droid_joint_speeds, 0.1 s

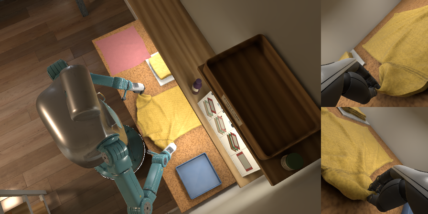R joints -25 58 -19 118 10 -36 44, 293 -325 33, 0 0 -100, 98 17 0, 0, tips 16 44 122, 25 54 125, 5 53 124. L joints 6 25 -45 109 2 -60 35, 359 95 31, -1 -5 -100, -95 31 0, 0, tips 7 -50 120, 18 -52 125, 3 -55 126. Torso joints 419. Base. Camera 108 -497 1698, 17 25 -95, 81 -59 -1

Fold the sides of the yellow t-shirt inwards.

[-0.09, 0.01, 0.05, -0.03, -0.03, 0.08, 0.02, 1.00, 0.000, 0.000, 0.000, 0.000, 0.000, 0.000, 0.000, 0.000, 0.000, -0.06, 0.05, 0.02, 0.02, -0.01, 0.05, 0.01, 1.00, 0.000, 0.000, 0.000, 0.000, 0.000, 0.000, 0.000, 0.000, 0.000, 0.000, 0.000, 0.000, 0.00]
